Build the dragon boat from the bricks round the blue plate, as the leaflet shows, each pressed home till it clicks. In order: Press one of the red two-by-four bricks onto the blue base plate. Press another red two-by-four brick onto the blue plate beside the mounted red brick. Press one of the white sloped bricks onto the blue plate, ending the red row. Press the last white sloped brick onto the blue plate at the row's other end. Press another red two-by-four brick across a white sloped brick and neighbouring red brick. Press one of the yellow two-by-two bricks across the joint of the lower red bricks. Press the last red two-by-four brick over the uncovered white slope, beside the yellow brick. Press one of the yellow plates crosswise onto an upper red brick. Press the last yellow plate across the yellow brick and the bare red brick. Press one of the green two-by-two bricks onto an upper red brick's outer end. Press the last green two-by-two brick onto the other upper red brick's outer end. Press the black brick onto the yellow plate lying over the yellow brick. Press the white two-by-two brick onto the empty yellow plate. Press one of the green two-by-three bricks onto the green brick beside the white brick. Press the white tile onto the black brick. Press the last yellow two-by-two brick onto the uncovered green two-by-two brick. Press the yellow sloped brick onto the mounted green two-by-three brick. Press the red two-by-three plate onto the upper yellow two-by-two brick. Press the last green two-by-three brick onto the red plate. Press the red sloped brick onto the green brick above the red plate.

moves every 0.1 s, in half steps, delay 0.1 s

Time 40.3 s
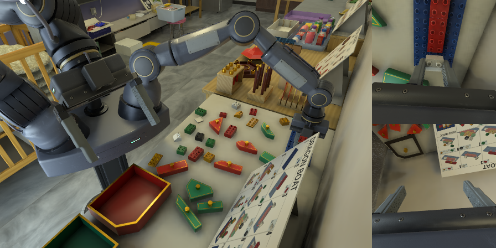C539 R474565324546577456570500572110e370510364 L601661412500600500587500451030e543562447

L498498500
hold
hold
L498504500
L496510498
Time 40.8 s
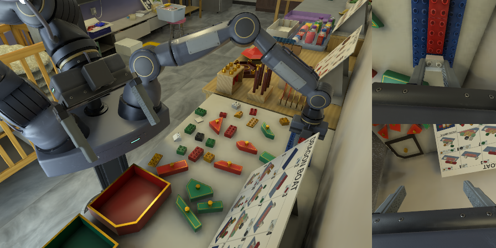C539 R474565324546577456570500572110e370510364 L601662412500600500587500452030e543562447

L496514498
L498514500
L498514502
L498512502
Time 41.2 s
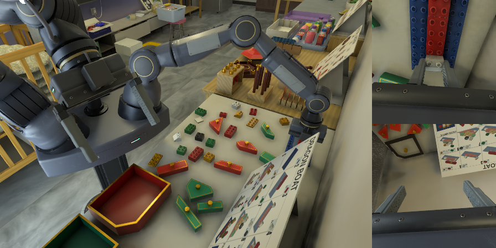C539 R474565324546577456570500572110e370510364 L601666412500600500587500452030e544565446

L498508502
L498504502
L498502500
L498502500
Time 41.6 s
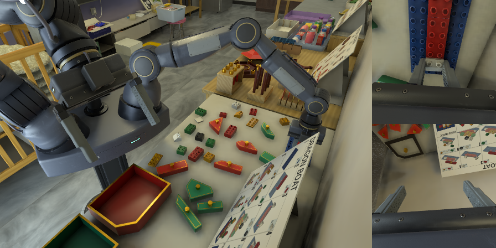C539 R474565324546577456570500572110e370510364 L601668412500600500587500452030e544566446

L498502500
L498502500
L498508500
L498514500
L498516500
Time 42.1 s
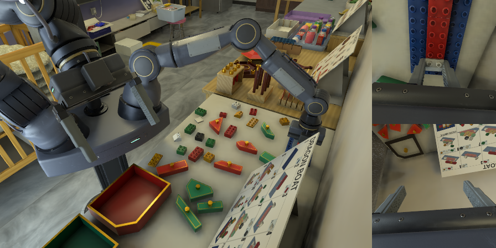C539 R474565324546577456570500572110e371510364 L601668412500600500588500452030e544567446

L498518500
hold
L498516500500500500500
hold
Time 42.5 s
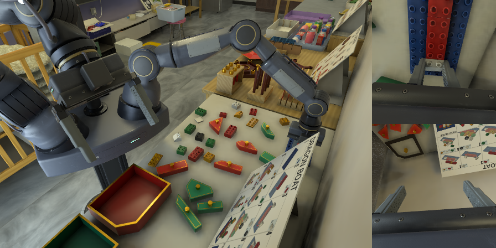C539 R474565323546577456570500572110e371510363 L601669412500600500588500452030e544567446

hold
L498508502e502508508
L498500502500500500514
L498498500
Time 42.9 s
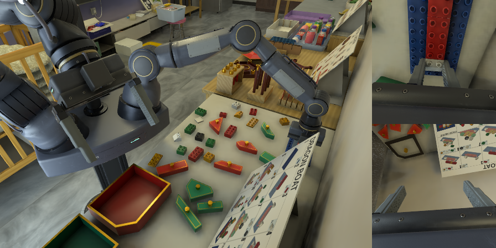C539 R474565323546577456570500572110e371510363 L601669412500600500588500452030e544568447

L496498500
hold
hold
hold
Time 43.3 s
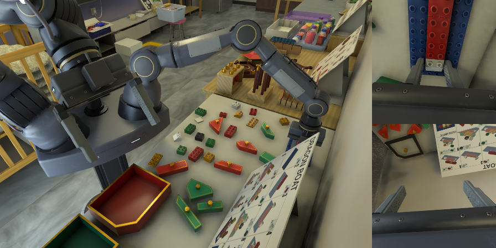C539 R474565324546577456570500572110e370510364 L601669412500600500588500452044e544567447

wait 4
L498496500
hold
hold
hold
L498476500
L496454500
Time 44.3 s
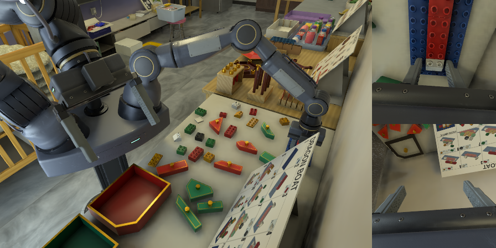C539 R474565324546577456570500572110e370510364 L601668412500600500588500452044e544566447

L486436503500502500500
L468432506500504500495
L439446512500506500500
L411470515500508500500
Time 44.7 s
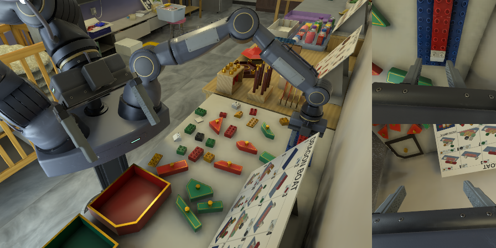C539 R474565324546577456570500572110e370510364 L596655413500600500587500450044e539553451

L390488507500510500500
L381494491500510500500
L378498473500510502500
L384498463500510502500
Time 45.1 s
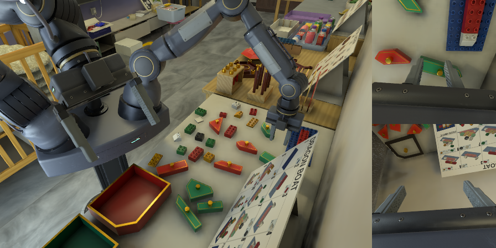C539 R474565324546577456570500572110e371510364 L573653413501600500583499444039e531539453

L385500453500512502500
L389498447500512500500
L388498443500512500500
L390498445500510500500
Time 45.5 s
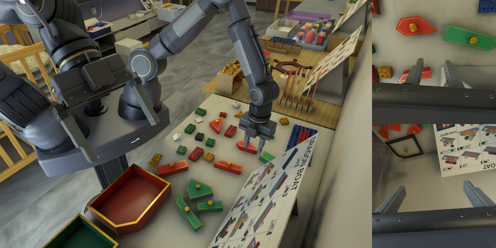C539 R474565323546577456570500572110e371510363 L548653403501600500578499437039e525532445

L390498445500510502500e485490453
L392498444500512502500e487494451
L392500444500512500500
L390500445500510500500
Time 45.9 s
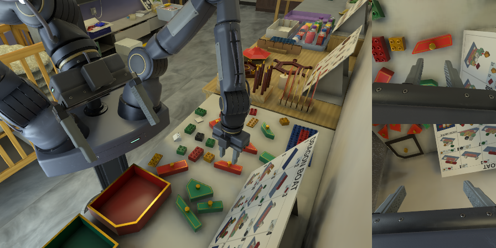C539 R474565324546577456570500572110e371509363 L525653390500600500572500431039e521530433

L401498450500508500500
L417498459500506500500
L436500470
L459500480500502502500
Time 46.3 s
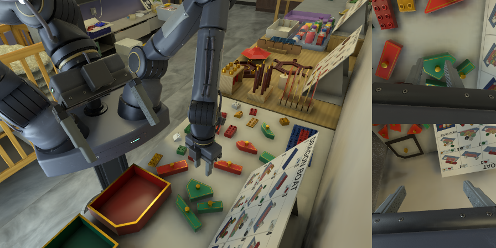C539 R474565323546577456570500572110e371509363 L505653380501600501568500427039e515529421

L479498489
hold
hold
hold
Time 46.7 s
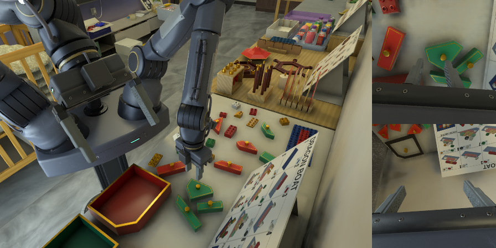C539 R474565323546577456570500572110e370509364 L501653378500600501567501426039e515529419

hold
L498500502
L500500502
L500500502
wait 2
B498501498
B493505494
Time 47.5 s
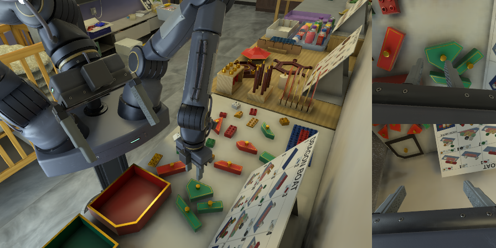C539 R474565323546577456570500572110e370509364 L501653378500600501567501426039e515529420

B485510488
B477515481
B470520475
B463525469
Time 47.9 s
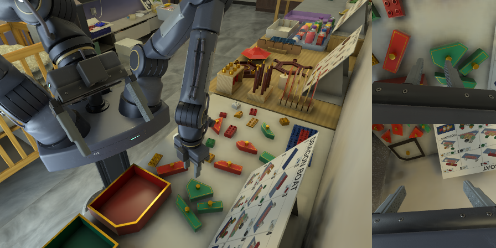C539 R469565330544577454573500569110e366509378 L498653383500600501564501423039e514529425

B458529464
B453533459
B449536456
B447537455
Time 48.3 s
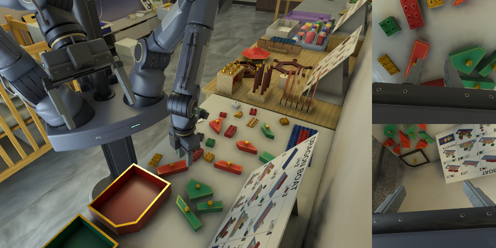C539 R457565347538577449580500560110e360509408 L492653397500600501555501416039e513529438

B445539452
B444540451
B444540452
B445538454
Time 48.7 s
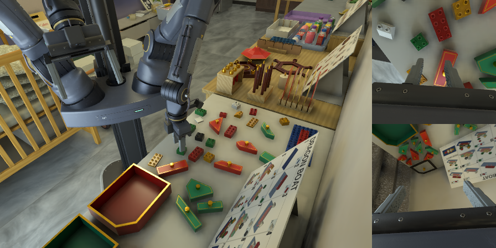C539 R445565371531577444588500548110e359509445 L487653416500600501542501409039e513529453

B448536455
B452533459
B456531462
B462527467
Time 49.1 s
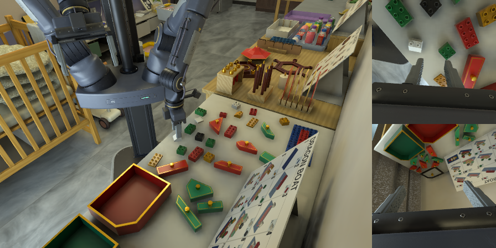C539 R437565395523577440593500536110e361509478 L485653433500600501530501405039e516530466

B468522473
B476516480
B482512485
B491506492
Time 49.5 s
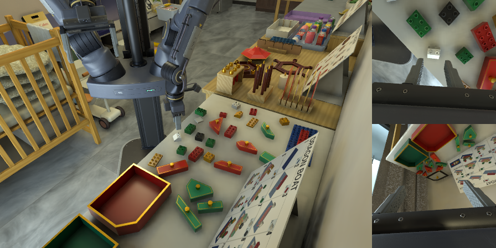C539 R435565409518577439596500528110e364509495 L485653443500600500523500403039e518530472

hold
hold
hold
hold
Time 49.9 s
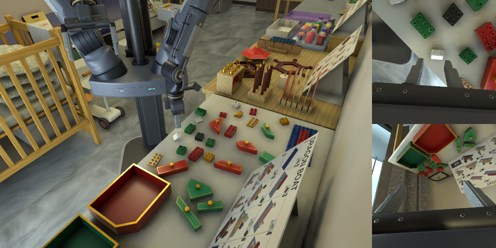C539 R434565409518577439596500528110e364509496 L485653444500600501522501402039e518530473

hold
R499498503 L497520495
L495542489
L495560489
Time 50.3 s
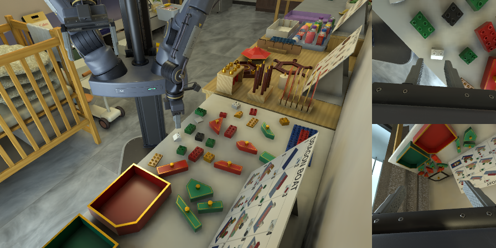C539 R434565410518577439596500528110e364509496 L485656443500600501522501402039e516533469

L498562494497500499500
L500552500
L499536503
L499518503
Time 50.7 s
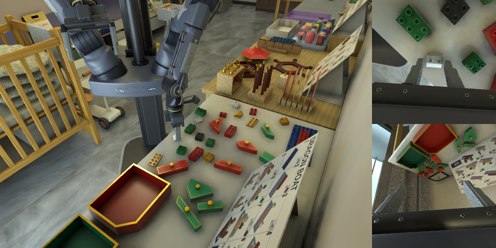C539 R434565410518577439596500528110e364509496 L484669442500600500522500402039e512540461

hold
L500498500
L500498500500500500461
hold
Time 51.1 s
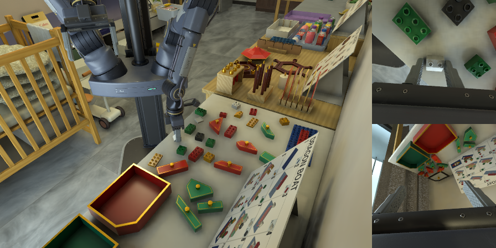C539 R434565410518577439596500528110e364509496 L484670442500600500522500402039e511540460

hold
hold
hold
hold
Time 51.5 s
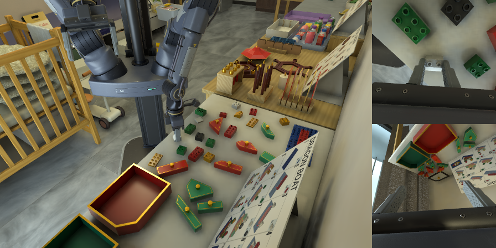C539 R434565410518577439596500528110e364509496 L484670442500600500522500402030e511540460

hold
hold
L499476503
L501452502500498500500
L507430503500478500500
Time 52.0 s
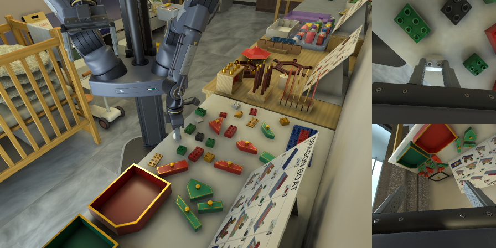C539 R434565410518577439596500528110e364509496 L484665442500600500522500403030e513537464

L518424505500458500500
L545440504500446500500
L572460503501438502500
L584482504501436502500
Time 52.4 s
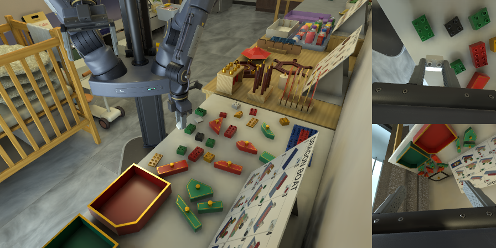C539 R434565410518577439596500528110e364509496 L494652442500600500558500418030e519528476

L587496505500436500500
L586500503499434498500
L582500504500434500500
L583500506500434500500
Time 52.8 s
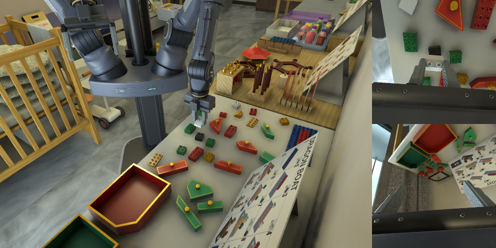C539 R434565410518577439596500528110e364509496 L512652443500600500590500456030e525526482

L582500504500434500500
L579500503499434498500
L577500504499432498500
L575500505500434500500
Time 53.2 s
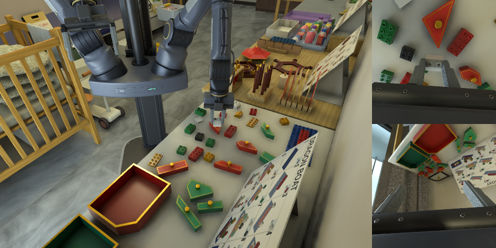C539 R434565410518577439596500528110e364509496 L530652443500600499600500505030e529527485

L575500505500434500500
L574500504500436500500
L574500504500434500500
L574500504500434500500e520516501
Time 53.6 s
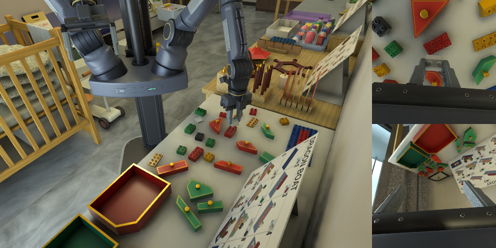C539 R434565410518577439596500528110e364509496 L547652443500600500585501552030e533529486

L573500505500434500500e522518500
L573500505500436500500
L575500505500434500500
L576500503499434498500
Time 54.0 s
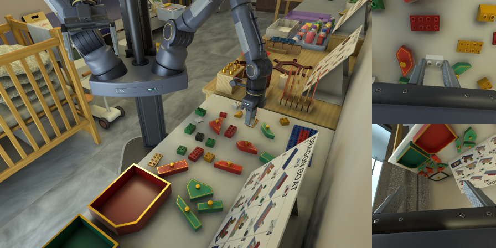C539 R434565410518577439596500528110e364509496 L563653444499600500549501587030e537533486

L574500504499434498500
L574500504500434500500
L577498504500436500500
L579498503500434500500
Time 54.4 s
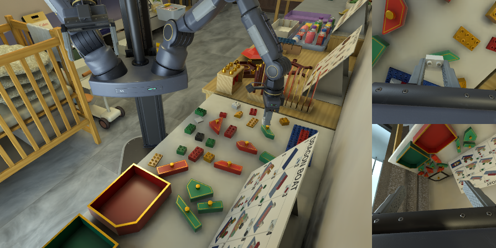C539 R434565410518577439596500528110e364509496 L580653444499600500501500600030e541538483

L580500505500434500500
L582500504499434498500
L585500506501434497500
L587500505500434500500
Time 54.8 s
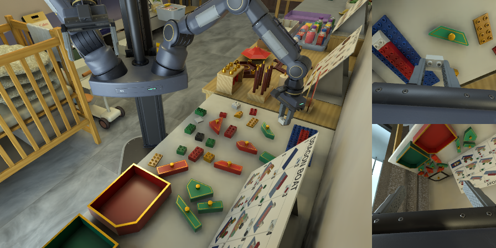C539 R434565410518577439596500528110e364509496 L598654445500600500453500588030e546548480

L589502504500436500500
L587514505499438498500
L574526504499444498500
L550532503499458498500
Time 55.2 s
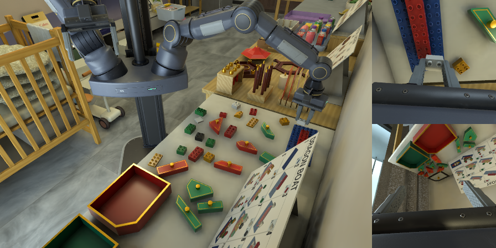C539 R434565410518577439596500528110e364509496 L617657446499600500418500558030e554565478

L522532500499476498500
L504516499
hold
hold
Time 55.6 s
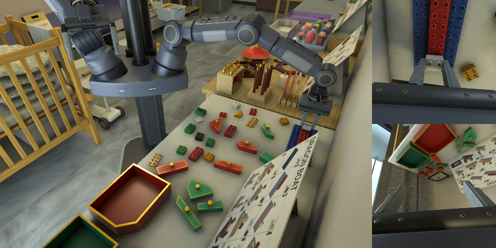C539 R434565410518577439596500528110e364509496 L620662445500600499413500549030e556571478

L498498501500500500500
hold
hold
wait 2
L497496502
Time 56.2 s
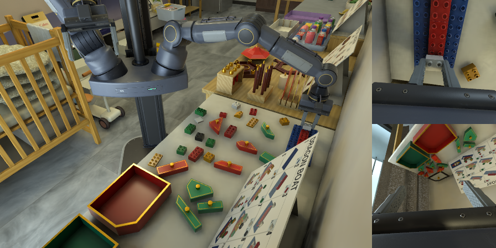C539 R434565410518577439596500528110e364509496 L620662445500600500413500549030e556572478

hold
L496496501
hold
hold
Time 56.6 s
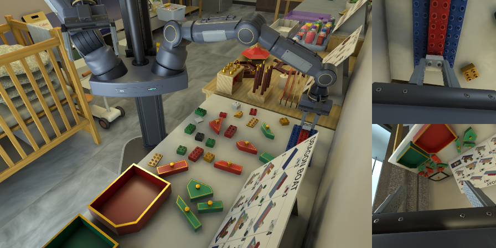C539 R434565410518577439596500528110e364509496 L619662445500600500413500549030e555571478

hold
L501498509
L503500515
L502504511
L501506504
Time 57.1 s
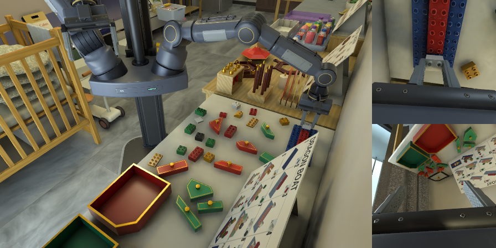C539 R434565410518577439596500528110e364509496 L620662447500600499413500549030e556571479

L498510501
L497514502
L497514502
L498512501
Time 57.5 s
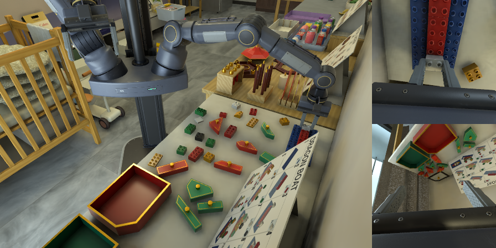C539 R434565410518577439596500528110e364509496 L620665447500600500413500549030e556573479

L497508499
L497504499
hold
L498502501
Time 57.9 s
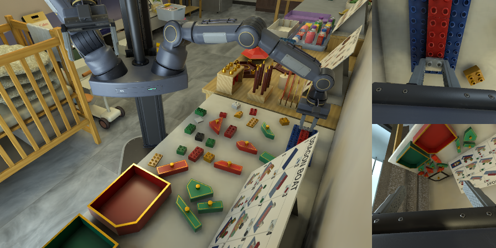C539 R434565410518577439596500528110e364509496 L620667447500600500413500549030e556575479

hold
L498504501
L498508501
L497514502
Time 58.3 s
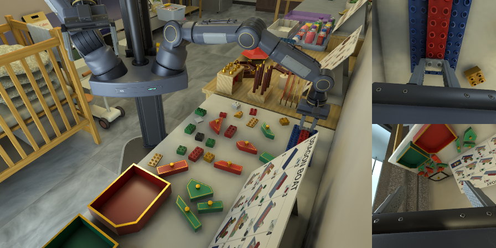C539 R434565410518577439596500528110e364509496 L620668447500600500413500549030e557576479

L497518502
L497520502
hold
hold
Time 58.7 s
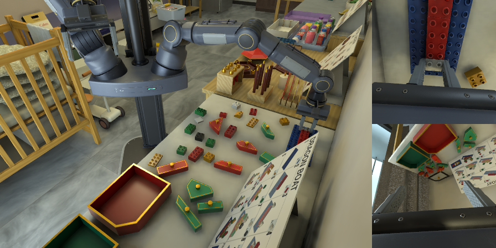C539 R434565410518577439596500528110e364509496 L620669447500600499413500549030e557577479

hold
L497506502
L497498502500500500514
L497496502
hold
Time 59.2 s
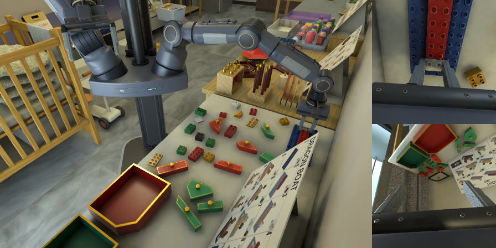C539 R435565410518577439596500528110e364510496 L620669447500600500413500549038e557576479

hold
hold
hold
L498476501
L497452502
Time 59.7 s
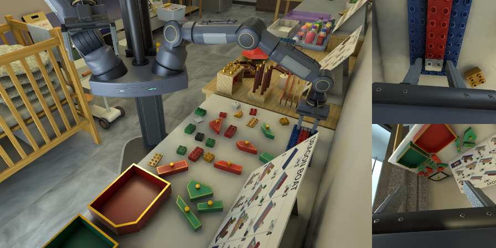C539 R434565410518577439596500528110e364509496 L620668447500600500413500549044e556574479

L487436502
L473432503500500500495
L448448501500502500500
L422472501
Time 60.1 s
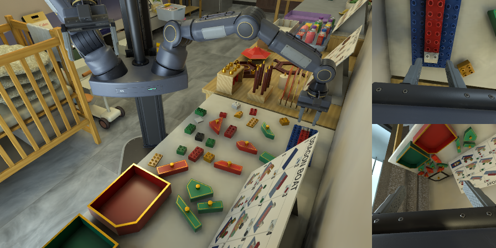C539 R434565410518577439596500528110e364509496 L616655447500600499413501549044e552560479

L397488500
L384496502500502500500
L378498504
L378498504501502502500
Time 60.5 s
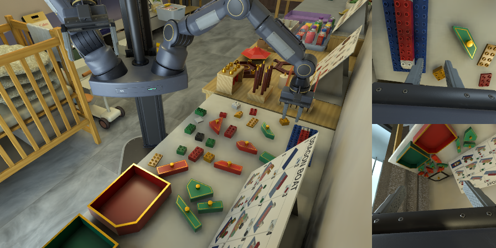C539 R434565410518577439596500528110e364509496 L594653447501600499414501550039e540542478

L380498503501504502500
L377498502e451454501
L377498502e451460501
L379498501503502501500e447466496
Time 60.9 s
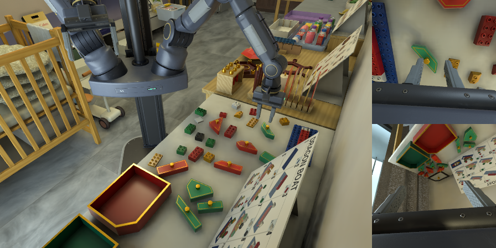C539 R434565410518577439596500528110e364509496 L567653447500600499414501552039e528531478

L391500502e451472494
L403498502500502500500e455478494
L430498503
L451498501
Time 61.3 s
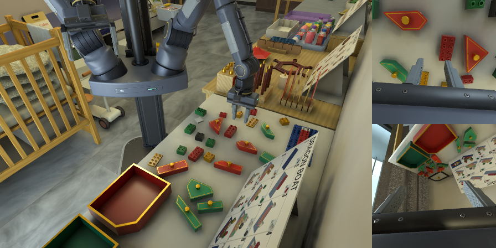C539 R434565410518577439596500528110e364509496 L545653447501600500415501553039e519526477

L475500502
hold
hold
L500498500
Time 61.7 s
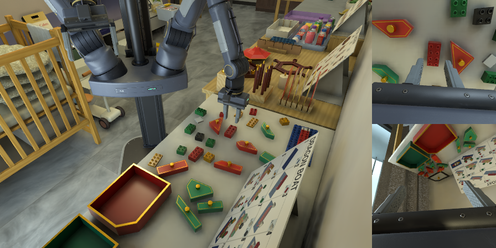C539 R434565410518577439596500528110e364509496 L541653447501600500415500553039e517525477

hold
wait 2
L501500502
hold
hold
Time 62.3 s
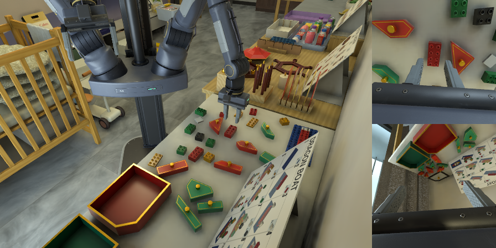C539 R434565410518577439596500528110e364509496 L541653447500600500415500553039e517526477

hold
L502514506500500500496
L504532509
L504540509
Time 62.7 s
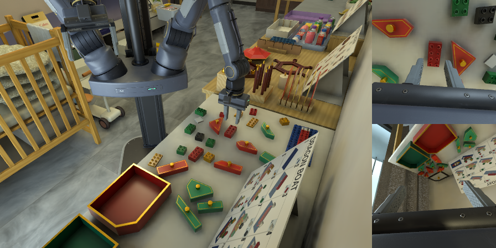C539 R434565410518577439596500528110e364509496 L541657448500600500415500553035e519528475

L502542506
L498542504
L497542502
L498534501
